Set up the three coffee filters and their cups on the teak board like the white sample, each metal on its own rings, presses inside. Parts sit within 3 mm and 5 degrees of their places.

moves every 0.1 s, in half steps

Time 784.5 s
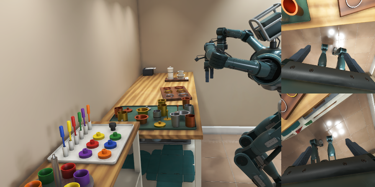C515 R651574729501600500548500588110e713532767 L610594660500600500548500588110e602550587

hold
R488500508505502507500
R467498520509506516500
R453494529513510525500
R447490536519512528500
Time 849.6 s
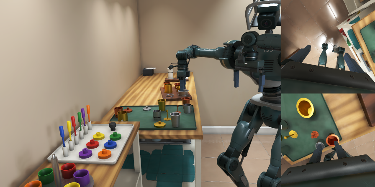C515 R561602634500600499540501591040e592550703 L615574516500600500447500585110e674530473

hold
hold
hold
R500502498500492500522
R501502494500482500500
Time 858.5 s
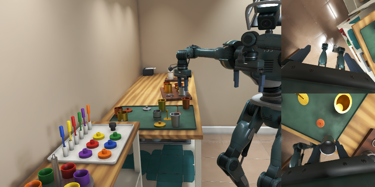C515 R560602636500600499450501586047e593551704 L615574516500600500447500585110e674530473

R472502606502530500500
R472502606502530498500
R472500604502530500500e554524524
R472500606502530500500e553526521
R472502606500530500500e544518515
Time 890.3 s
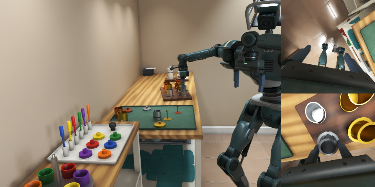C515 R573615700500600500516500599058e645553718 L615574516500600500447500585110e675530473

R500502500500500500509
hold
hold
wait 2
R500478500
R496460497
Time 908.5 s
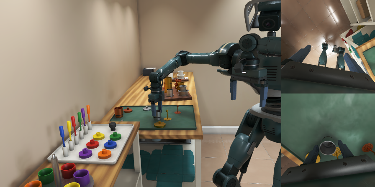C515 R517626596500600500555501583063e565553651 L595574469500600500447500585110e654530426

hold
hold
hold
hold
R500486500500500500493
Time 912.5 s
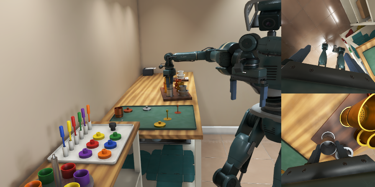C515 R548611700500600500556500583047e617554672 L595574469500600500447500585110e654530426

hold
hold
R500502500500500500510
R500502500500500500509
hold
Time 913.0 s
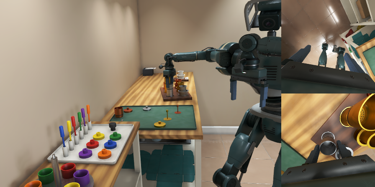C515 R548612700500600500556500583056e617554672 L595574469500600500447500585110e654530426

hold
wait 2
R500472500
R497446495
R479454465500498500500
R457478432500496502500
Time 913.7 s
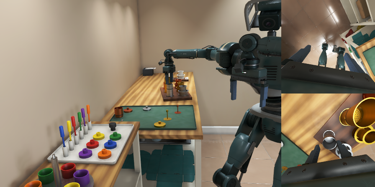C515 R547604697500600501556500583056e617551672 L595574469500600500447500585110e654530426

R444496415500494502500e476502499
R442502408502492502500e464506498
R442506408502490502500e458504497
R441508410502490502500e456502495
R442510408500490502500e448502493
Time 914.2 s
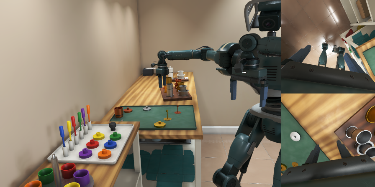C515 R531604673498600502549499587056e607552671 L595574469500600500447500585110e654530426

R441508410500492502500e445498490
R442508408501492504500e440502485
R442510408501490504500
R442510408499490504500
R441510410500490502500
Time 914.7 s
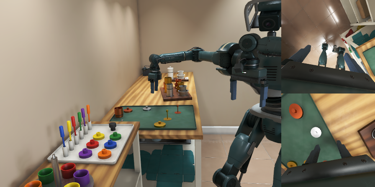C515 R515607648495600502542500591056e590551667 L595574469500600500447500585110e654530426

R441508410502490502500
R442508408502490502500
R442510408501492504500
R442510408499492504500
R442508408499490504500
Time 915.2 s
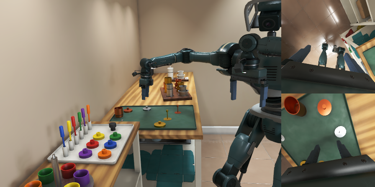C515 R501609626492600503534500594056e570551656 L595574469500600500447500585110e654530426

R443508410502490502500
R442508408501490504500e432498435
R443510410499492504500e439498432
R443508410499492504500e442498426
R443510410501490504500
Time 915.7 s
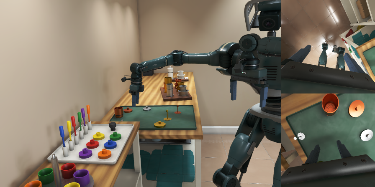C515 R484612599490599502525500597056e553551637 L595575469500600500447500585110e654530426

R440508408501490504500
R443510410502490502500
R448508418500492502500
R456508429499494504480
R469506453499496504500
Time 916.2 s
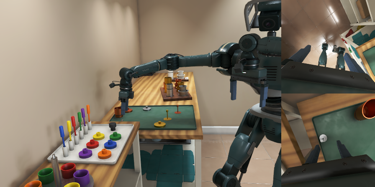C515 R471614577488599502518500598055e542553611 L595574469500600500447500585110e654530426

R480502469
R489500485500498500500
R497500495
hold
hold
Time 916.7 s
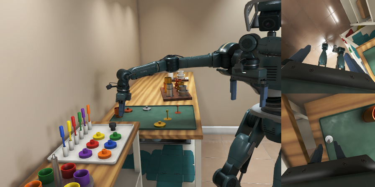C515 R467615571487599501516501599036e541554604 L595574469500600500447500585110e654530426

R500512502
R500526502502500502500
R500538502
R500542502
R500534500
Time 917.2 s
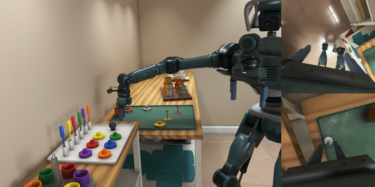C515 R467622572486599502516500599036e541557604 L595574469500600500447500585110e654530426

R500526500
R500514500
hold
hold
R500498500500500500464
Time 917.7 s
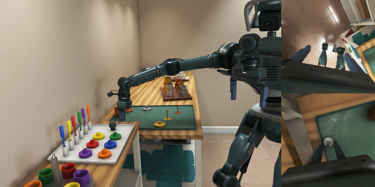C515 R467626572486599502516500599036e541559604 L595574469500600500447500585110e654530426

hold
hold
hold
hold
hold
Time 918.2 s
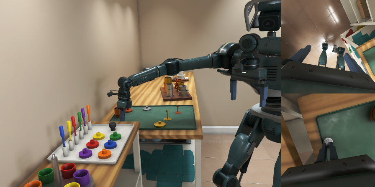C515 R467625572486599502516500599011e541559604 L595574469500600500447500585110e654530426

hold
hold
R500486500
R503474505
R515466526500502500500
R532466552500504500500
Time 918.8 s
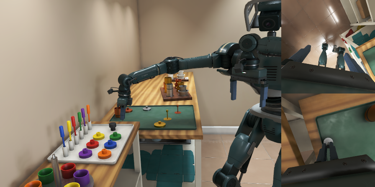C515 R468621574485599502516500599010e542556608 L595574469500600500447500585110e654530426

R546470573500506500500
R555472587500508500500
R558476592500510498500
R558478592500510498500
R558478592500508498500
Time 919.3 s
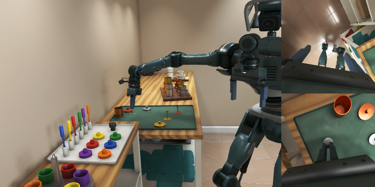C515 R481614594485599504523500597010e552552636 L595574469500600500447500585110e654530426

R560478594500510498500
R560480592500510500500
R560482594500510500500
R560480594500510498500
R558480594500508498500
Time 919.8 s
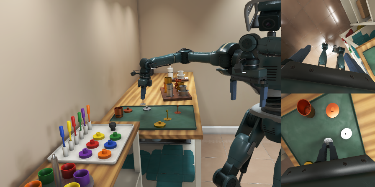C515 R499608622486599505533500595010e571551656 L595574469500600500447500585110e654530426

R558480592500508498500
R560480594500510500500e579506543 Le500500500
R560480594500510500500e578510537
R556480592500510500500e574510528
R556480592500510498500
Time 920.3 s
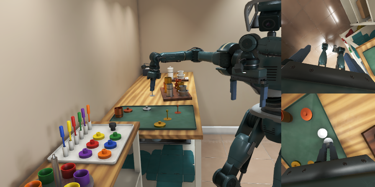C515 R515602648486599506541500591010e593552668 L595574469500600500447500585110e654530426

R558480592500508498500
R560480592500508498500
R560480592500510500500e567508510
R558480592500510500500
R556480592500510500500
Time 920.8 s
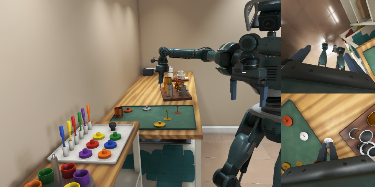C515 R530597673487599506548501588010e611553671 L595574469500600500447500585110e654530426

R560480594502510498500
R557480590502510500500e541498500
R554482585500508500500e533504499
R546486571500506500500e525502499
R534490552502506498500
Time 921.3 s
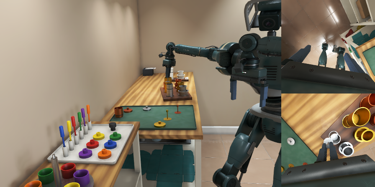C515 R545592696488599507555501584010e622553672 L595574469500600500447500585110e654530426

R520492533
R509496516
hold
hold
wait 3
R498500498
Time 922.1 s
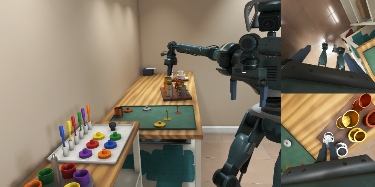C515 R548590701489599509556499583010e623552672 L595574469500600500447500585110e654530426

hold
hold
hold
R500510502
R502524502
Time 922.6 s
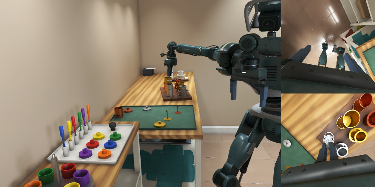C515 R548592701489599509556499583010e623552671 L595574469500600500447500585110e654530426

R502544502498500502500
R500558502e509522498
R500558500e504522499
R500552500e502520498
R500536500
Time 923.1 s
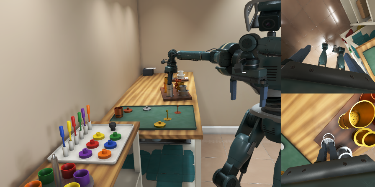C515 R548606701488599507556501583010e625557671 L595574469500600500447500585110e654530426

R500526500
R500520500
R500514500
R500508500
hold
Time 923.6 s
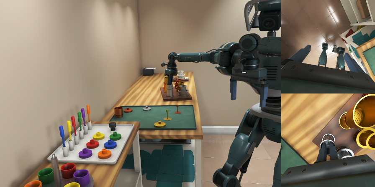C515 R548610701488599508556501583010e625558671 L595574469500600500447500585110e654530426

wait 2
R500500498
hold
R498500498500500500510
R500500500500500500505
R500500500
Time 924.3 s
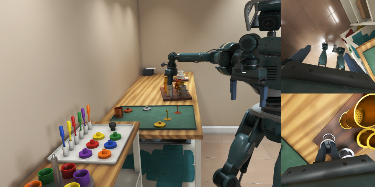C515 R548610700488599508556500583016e625558671 L595574469500600500447500585110e654530426

hold
hold
hold
R500472500
R495446495
R467452471500498502500e477488503
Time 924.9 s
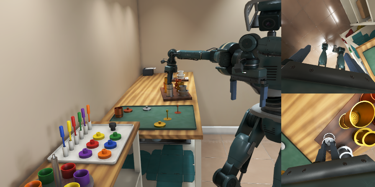C515 R547603699488599508556500583015e625556671 L595574469500600500447500585110e654530426

R436478444502496502500e456500503
R419496428502494502500e442500502
R416502425503494505500e441498500
R416506423503492505500e437496497
R416510425503492505500e432494494
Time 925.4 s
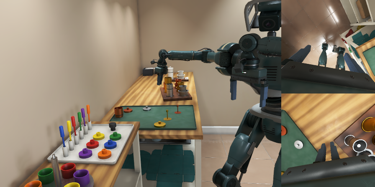C515 R525602680484598509551500586015e610555671 L595574469500600500447500585110e654530426

R416510425503492507500e435496490
R418510425503492507500e427492487
R418508425503492505500e426494480
R416510425503494505500
R416508425501494506500
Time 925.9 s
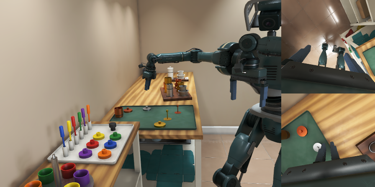C515 R502605659479597511545500589015e590553667 L595574469500600500447500585110e654530426

R418512424501492506500
R418510424503492507500
R418510425503492505500
R416510425503492505500
R418510425503492507500
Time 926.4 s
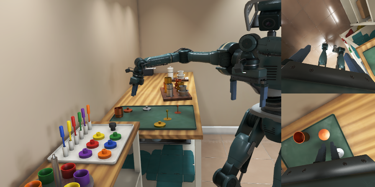C515 R482608641474596511539500592015e568550654 L595574469500600500447500585110e654530426

R416508423503492507500
R417508427501494506500
R425508431501494506500
R435508439501494504540
R452504457501496504540
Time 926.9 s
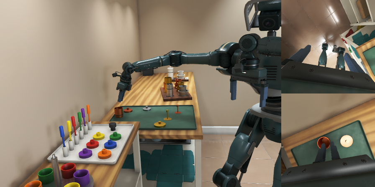C515 R460610620469594511533500594021e551551633 L595574469500600500447500585110e654530426

R469502473501498504540
R486500489502498502540
R496500497500500500533
R500500502500500500500
hold
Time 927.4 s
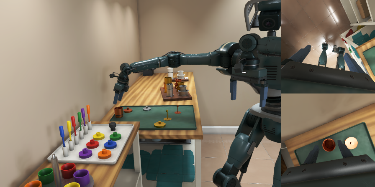C515 R457611618468594511532500595062e548552628 L595574469500600500447500585110e654530426

hold
hold
R502516498
R505534497
R503550496
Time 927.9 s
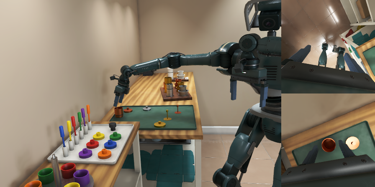C515 R458615618467594511532500595068e548553628 L595574469500600500447500585110e654530426

R500556498500502500500
R500550498
R500534500
R502516500
R500504500
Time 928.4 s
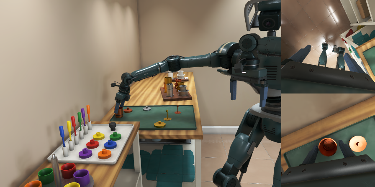C515 R458625618468594511533500594068e547557626 L595574469500600500447500585110e654530426

hold
R500500500500500500482
hold
hold
hold
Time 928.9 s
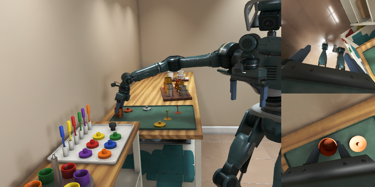C515 R458625618467594511533500594053e547557626 L595574469500600500447500585110e654530426

hold
hold
R500486500500500500492
R503472505
R520462523
R540458545500504500500
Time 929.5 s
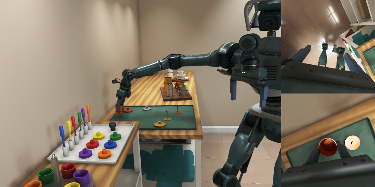C515 R460620620468594511533500594052e549555630 L595574469500600500447500585110e654530426

R555458567500506500500
R566460577500508500500
R571464582500508500500
R571466582500508500500
R572466585500510498500
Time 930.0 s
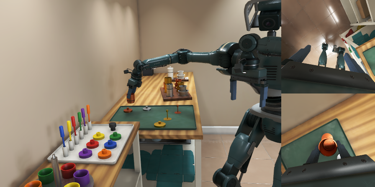C515 R477610640468594514539500592052e566551652 L595574469500600500447500585110e654530426

R570466584498510498500
R570466584500508500500e576506549
R572468585500508500500e577514543 Le500504500
R571468582500510500500e574514536
R571468582500510500500e572512529
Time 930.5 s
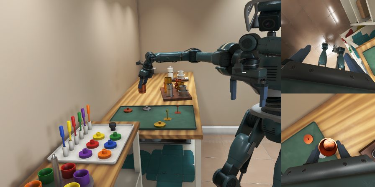C515 R498600665470594516548500588052e587553665 L595574469500600500447500585110e654530426

R573468583500508498500e566510524
R571468582500508498500e568510518
R571468582500508500500e562506515
R571468582500510500500e561506511
R573468583500510500500e556510508
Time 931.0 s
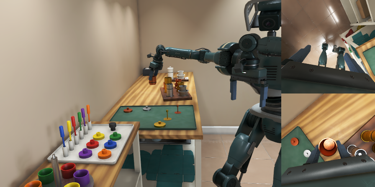C515 R518591688471594518555500583052e605555670 L595574469500600500447500585110e654530426

R572466585500510500500e548504506
R571468582500508498500e544500503
R569468582502508498500e538496502
R564470575502508500500e535494501
R557474567500508500500e522496501
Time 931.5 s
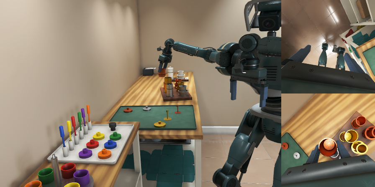C515 R536582709473594521561500579052e616555672 L595574469500600500447500585110e654530426

R541482547500506500500
R526488530
R511494515
hold
hold
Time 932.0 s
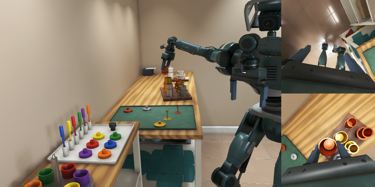C515 R541580715473594521563500578052e618554672 L595574469500600500447500585110e654530426

hold
B499499500
B496496500
B491490500
B485483500
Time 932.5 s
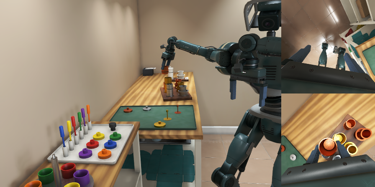C515 R541580718473594522563500578052e619554674 L595575472500600501447499585110e655530428

R502502502 B480477500
B476472500
B473468500
B471466499
B470466499
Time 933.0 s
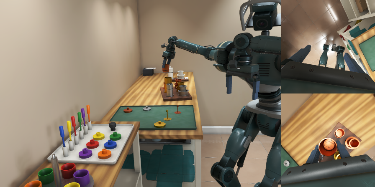C515 R545580741473594521563500578052e622554694 L599574495500600500447500585110e658530448

B472469500
B476472500
B480476500
B484482500
B490489500
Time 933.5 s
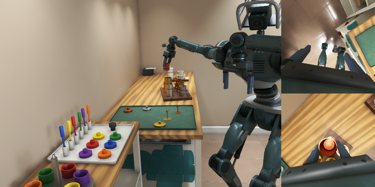C515 R548581758473594521563500578052e625554713 L602574512500600500447500585110e661530467

hold
hold
hold
hold
hold
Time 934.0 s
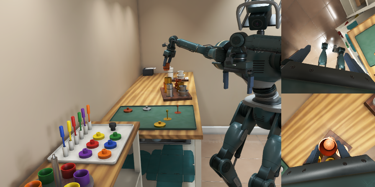C515 R548580758473594521563500578052e625554714 L602574512500600500447500585110e661530468

hold
hold
R500514500
R500532500
R498558502
R498578502e513528497
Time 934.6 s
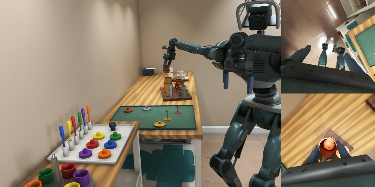C515 R548585758473594522563500578052e627556714 L602574512500600500447500585110e661530469

R500584500e511534496
R500576498e509530496
R500558500
R500538500
R500526500
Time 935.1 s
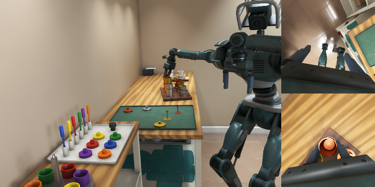C515 R548606758473594521563500578052e629563713 L602574512500600500447500585110e661530469

R500518500
hold
hold
hold
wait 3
R502498498
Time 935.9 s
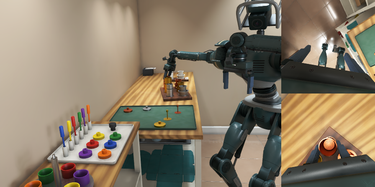C515 R548608758473594521563500578052e629563713 L602574512500600500447500585110e661530469

hold
hold
hold
R500500500500500500510
R500500500500500500509
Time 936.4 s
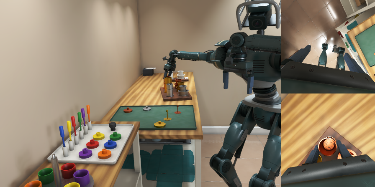C515 R548608758473594521563500578056e630563713 L602574512500600500447500585110e661530469

hold
hold
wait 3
R500490500
R500478500
R500464500
